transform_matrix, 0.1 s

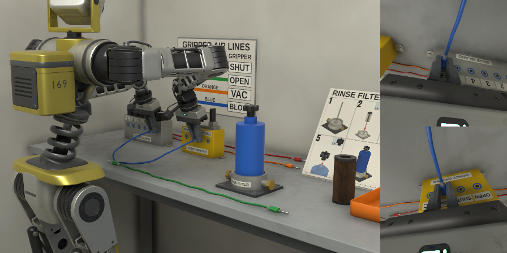R 535 -5 69, 33 1 -94, 0 100 0, 13. L 537 233 70, 33 -1 -94, 1 100 0, 13. Base. Camera -849 -1350 475, 70 69 -18, 71 -71 0
right matrix: -0.945 -0.002 0.328 0.535 0.000 1.000 0.005 -0.005 -0.328 0.005 -0.945 0.069; gripper: 0.013
left matrix: -0.944 0.010 0.330 0.537 0.008 1.000 -0.007 0.233 -0.330 -0.004 -0.944 0.070; gripper: 0.013
base: 0.000 0.000 0.000

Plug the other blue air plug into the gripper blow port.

right matrix: -0.945 0.003 0.327 0.533 0.005 1.000 0.003 -0.006 -0.327 0.004 -0.945 0.070; gripper: 0.000
left matrix: -0.943 0.010 0.332 0.536 0.008 1.000 -0.006 0.233 -0.333 -0.003 -0.943 0.071; gripper: 0.000
